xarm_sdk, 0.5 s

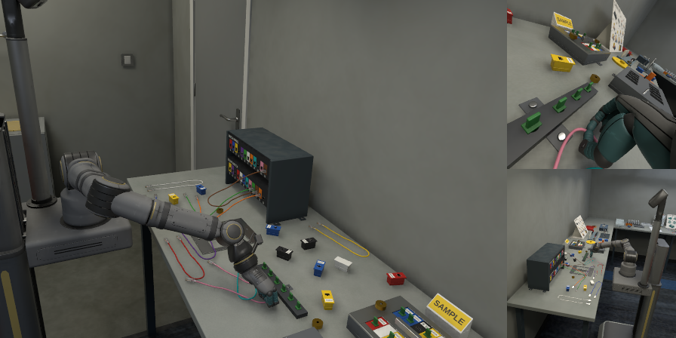R 449 -467 -3, 26 4 -97, 16 -99 0, 0, tips 15 31 90, 16 43 92, 5 37 55. Base. Camera -6 -1192 706, 44 82 -36, 89 -45 5
arm.set_servo_cartesian([449.4, -466.6, -2.8, 180.0, -15.1, 9.3])
arm.set_gripper_position(0)
arm.move_thumb(14.8, 31.2, 90.0)
arm.move_index(16.1, 42.6, 91.8)
arm.move_middle(5.4, 37.2, 54.9)
base.move(0.0, 0.0, 0.0)

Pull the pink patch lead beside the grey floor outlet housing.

arm.set_servo_cartesian([438.9, -451.3, 42.0, 180.0, -14.9, 11.7])
arm.move_thumb(15.8, 39.7, 86.0)
arm.move_index(18.1, 33.6, 85.8)
arm.move_middle(5.4, 38.2, 52.6)
base.move(0.0, -0.2, 0.0)
